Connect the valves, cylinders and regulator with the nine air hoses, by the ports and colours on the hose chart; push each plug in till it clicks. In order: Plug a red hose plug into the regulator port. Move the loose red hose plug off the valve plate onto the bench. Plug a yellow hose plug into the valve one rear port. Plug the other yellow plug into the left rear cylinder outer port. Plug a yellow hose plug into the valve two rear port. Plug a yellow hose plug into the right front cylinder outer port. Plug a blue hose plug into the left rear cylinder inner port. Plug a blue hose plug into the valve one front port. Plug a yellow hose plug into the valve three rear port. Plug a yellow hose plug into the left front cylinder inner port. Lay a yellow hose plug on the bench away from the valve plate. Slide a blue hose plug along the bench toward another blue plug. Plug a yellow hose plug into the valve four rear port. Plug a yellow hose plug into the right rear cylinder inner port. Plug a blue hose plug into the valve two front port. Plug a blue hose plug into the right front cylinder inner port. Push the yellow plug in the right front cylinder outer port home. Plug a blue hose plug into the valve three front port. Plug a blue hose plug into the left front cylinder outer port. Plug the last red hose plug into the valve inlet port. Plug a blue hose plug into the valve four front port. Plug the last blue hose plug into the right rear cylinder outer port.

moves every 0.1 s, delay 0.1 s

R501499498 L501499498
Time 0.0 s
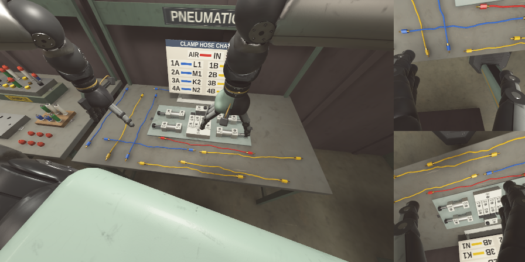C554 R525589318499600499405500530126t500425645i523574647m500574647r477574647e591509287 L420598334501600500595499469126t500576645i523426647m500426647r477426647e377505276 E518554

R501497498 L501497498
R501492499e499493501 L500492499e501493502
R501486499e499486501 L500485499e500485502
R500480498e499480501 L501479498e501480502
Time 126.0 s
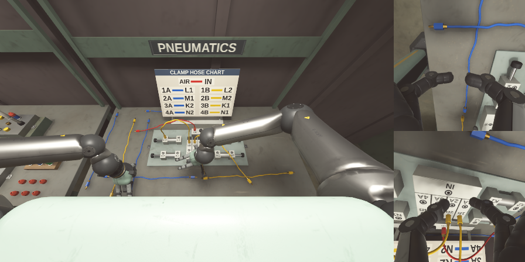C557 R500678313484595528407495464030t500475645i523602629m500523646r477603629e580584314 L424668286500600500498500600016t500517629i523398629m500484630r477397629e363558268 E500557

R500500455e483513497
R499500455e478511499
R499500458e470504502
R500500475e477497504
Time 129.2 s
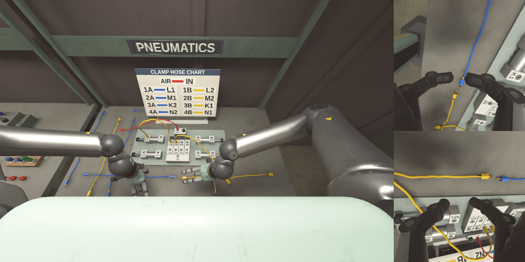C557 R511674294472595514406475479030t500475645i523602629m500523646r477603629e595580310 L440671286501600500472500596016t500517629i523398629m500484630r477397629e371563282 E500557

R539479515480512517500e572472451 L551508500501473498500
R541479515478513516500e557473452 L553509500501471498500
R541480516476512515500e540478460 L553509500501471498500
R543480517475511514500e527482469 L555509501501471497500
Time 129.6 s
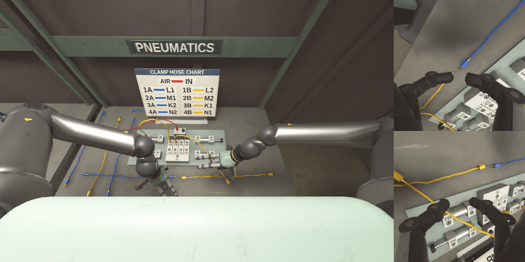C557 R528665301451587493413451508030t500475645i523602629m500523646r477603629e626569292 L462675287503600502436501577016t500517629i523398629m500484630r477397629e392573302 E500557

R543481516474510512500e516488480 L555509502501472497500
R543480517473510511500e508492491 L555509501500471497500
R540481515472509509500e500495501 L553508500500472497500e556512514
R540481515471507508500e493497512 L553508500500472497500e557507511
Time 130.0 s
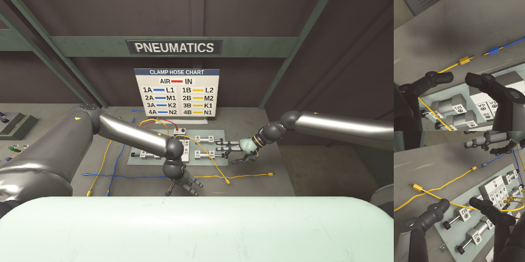C557 R546657309434570471426447541030t500475645i523602629m500523646r477603629e634563281 L486679288505600503410503543016t500517629i523398629m500484630r477397629e415582311 E500557

R540482515471506507500e486499523 L553509501500472497500e553512504
R535483514474505506500e481499528 L554509501499471497500e550514499
R518489509485503503500 L554509500499471497500e551507498
R503496502495500501500 L553508500500472496500e548507494
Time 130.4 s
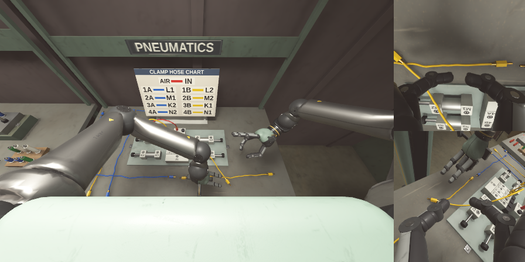C557 R562649315425548455436460565030t500475645i523602629m500523646r477603629e630561287 L509683289506600504400506502016t500517629i523398629m500484630r477397629e439587313 E500557

L554508499500472496500e545512489
L554508499499472496500
L554508500499472496500
L547507501500476496500
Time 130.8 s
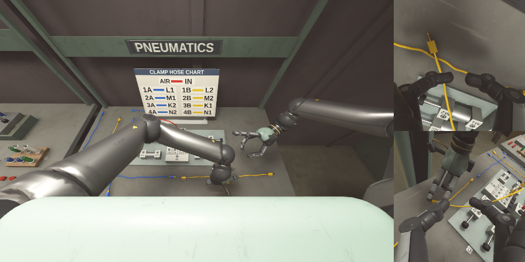C557 R562649315425547454435461566030t500475645i523602629m500523646r477603629e629561289 L533687290509599505409510460016t500517629i523398629m500484630r477397629e459592309 E500557

R499500499 L525504500500487498500
L506501500500496499500
hold
L497499499
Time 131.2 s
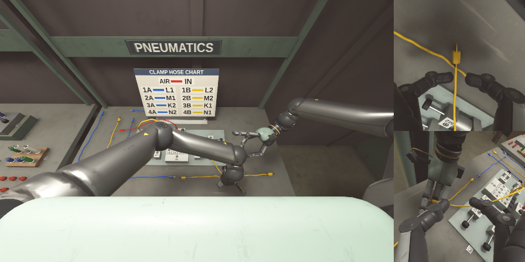C557 R562649315425547454435461566030t500475645i523602629m500523646r477603629e628561289 L543689290509599506417511445016t500517629i523398629m500484630r477397629e469596304 E500557

hold
hold
R499499498
hold
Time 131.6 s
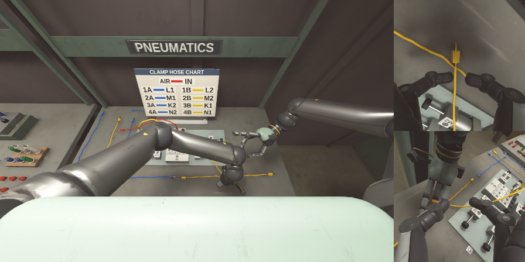C557 R562649315425547453435462566030t500475645i523602629m500523646r477603629e628561289 L543689290510599506417512445016t500517629i523398629m500484630r477397629e469596304 E500557

L498499499
hold
hold
L512516493500498500500
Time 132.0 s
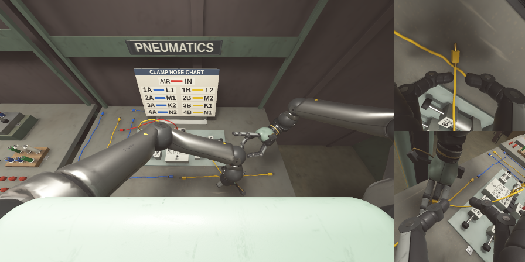C557 R562649315425547453435462566030t500475645i523602629m500523646r477603629e629561289 L543689290510599506417512445016t500517629i523398629m500484630r477397629e468596304 E500557

L523531487500496500500
L519526489501497500500
L508511495
hold
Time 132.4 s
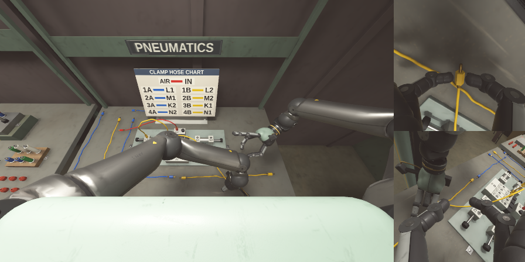C557 R561649315425547454435461566030t500475645i523602629m500523646r477603629e628561289 L550699287509599507419511442016t500517629i523398629m500484630r477397629e475600298 E500557

L497500500500499499500
hold
hold
hold
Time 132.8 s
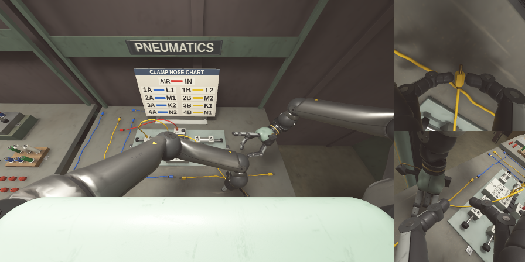C557 R561649315425547453435462566030t500475645i523602629m500523646r477603629e629561289 L550699287510599507420512441016t500517629i523398629m500484630r477397629e476601297 E500557

hold
L500499498
hold
hold
